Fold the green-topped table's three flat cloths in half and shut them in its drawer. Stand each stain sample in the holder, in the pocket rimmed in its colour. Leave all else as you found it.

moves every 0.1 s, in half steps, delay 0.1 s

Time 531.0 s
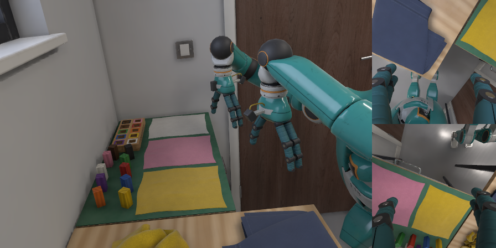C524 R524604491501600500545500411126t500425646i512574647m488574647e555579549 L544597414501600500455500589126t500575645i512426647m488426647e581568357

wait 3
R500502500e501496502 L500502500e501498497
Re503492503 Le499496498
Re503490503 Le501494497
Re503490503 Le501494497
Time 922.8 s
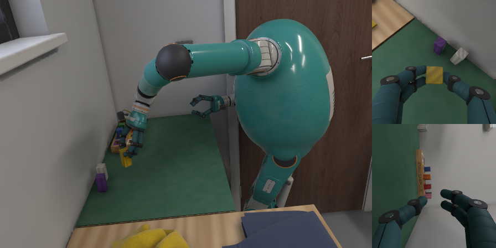C524 R497631590405498470502400501023t500480646i512519647m488520647e628636606 L435625482459584464434500575023t500521645i512481646m488481647e487542444

L490498595500526500500
L490496595500526500500
L493500596502528499500
R500500500 L493500596502528499500
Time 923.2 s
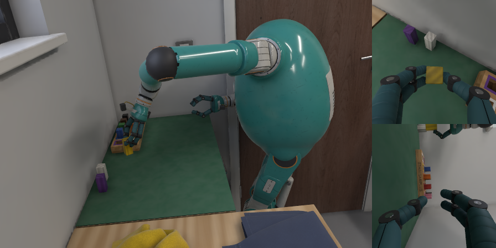C524 R497631590405498470502400501023t500480646i512519647m488520647e628636606 L433625505452584473452500588023t500521645i512481646m488481647e478545455

L490500595500526500500e472506562
L490498595500526500500
L492498595501526502500
L492500595501526502500
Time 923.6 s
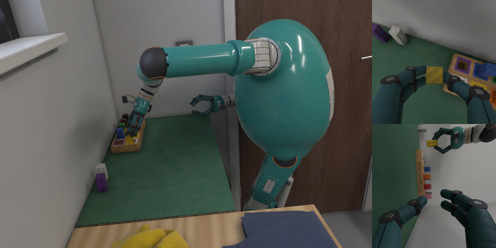C524 R497631590405498470502400501023t500480646i512519647m488520647e628636605 L431625526448584484470500595023t500521645i512481646m488481647e472547468

L492500595500526500500
L493500590500524500500
L493504575500520500500
L494510557500516500500
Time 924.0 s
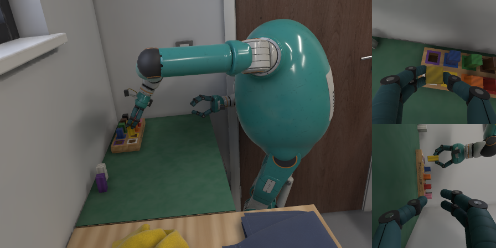C524 R497631590405498470502400501023t500480646i512519647m488520647e628636605 L429625546446584493488500599023t500521645i512481646m488481647e469550481

L496518536500512500500
L500524520e499508518
L501522506
L499514503
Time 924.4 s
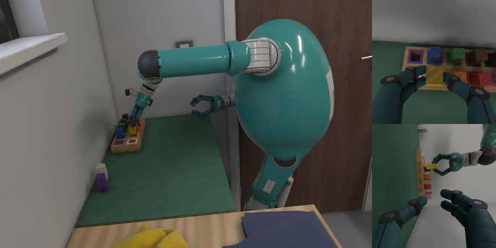C524 R497631590405498470502400501023t500480646i512519647m488520647e628636606 L428629555446584498497501600023t500521645i512481646m488481647e468552488

L500510500
hold
hold
hold
L501504497500502500500
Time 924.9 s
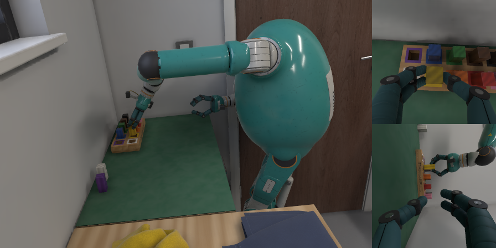C524 R497631590405498470502400501023t500480646i512519647m488520647e628636606 L428631556446584498497500600023t500521645i512481646m488481647e468553488

L503508497502504499500
L501508497
L500506500
L500508500
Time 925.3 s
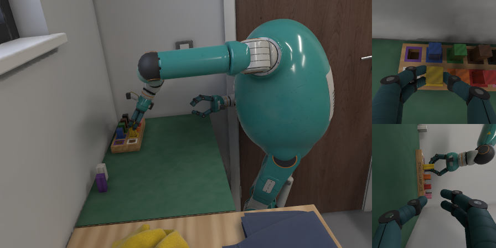C524 R497631590405498470502400501023t500480646i512519647m488520647e628636606 L428632555446584500499500600023t500521645i512481646m488481647e468554487

L500510500
L500512500
L500512500
L500512500
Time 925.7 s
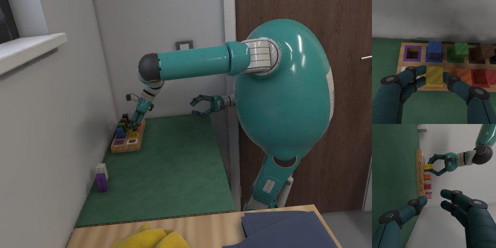C524 R497631590405498470502400501023t500480646i512519647m488520647e628636606 L428634555446584500499499600023t500521645i512481646m488481647e468555487

L500510500
L500512500
L500512500
L500510500
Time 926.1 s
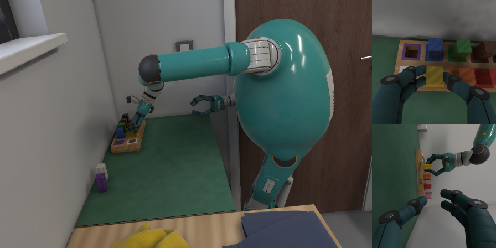C524 R497631590405498470502400501023t500480646i512519647m488520647e628636606 L428637555446584500499499600023t500521645i512481646m488481647e468556488

L500510500
L500512500
L500514500
L500500500
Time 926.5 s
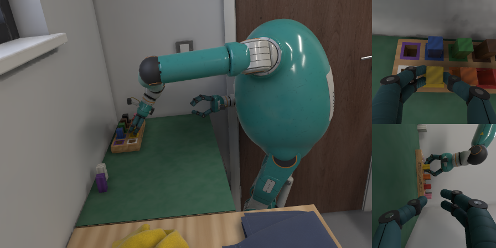C524 R498631590405498470502400501023t500480646i512519647m488520647e628636606 L428638555445584500499499600023t500521645i512481646m488481646e468557488

hold
L500500500500500500500
hold
R500498500
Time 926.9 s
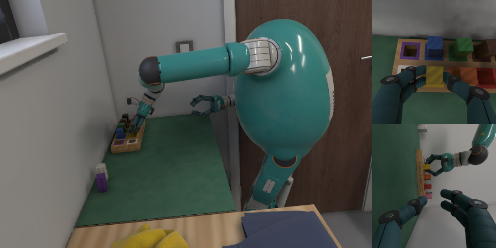C524 R497631590405498470502400501023t500480646i512519647m488520647e628636606 L428638555446584500499500600023t500521645i512481646m488481646e468557488

hold
Lt500492498i500505499m500506499
L499500498t500499500i500501500m500501500
Lt500501500i500499500m500499500
Lt500502500i500497500m500498500
Lt500503500i500496500m500496500
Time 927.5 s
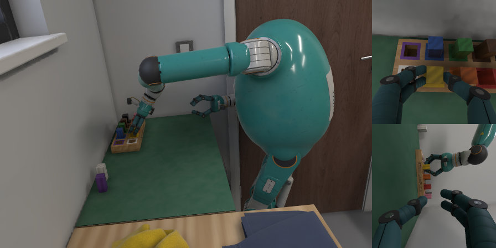C524 R498631590405498470502400501023t500480646i512519647m488520647e628636606 L428638555446584500499499600026t500523646i512480647m488480647e468557488

Lt500505500i500494500m500494500
L500500500
hold
hold
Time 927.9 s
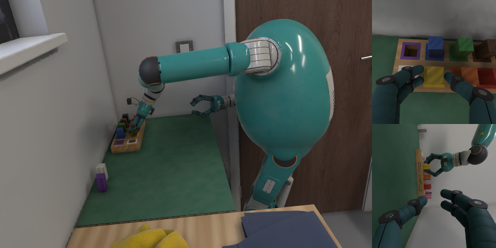C524 R497631590405498470502400501023t500480646i512519647m488520647e628636606 L428638555446584500499499600036t500527646i512474647m488474647e468557488

hold
hold
L501500497
hold
hold
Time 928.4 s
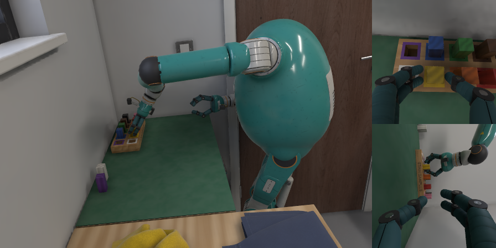C524 R497631590405498470502400501023t500480646i512519647m488520647e628636606 L428638555446584500499499600037t500528646i512473647m488474647e468557488

L499500498
hold
hold
hold
L500494500
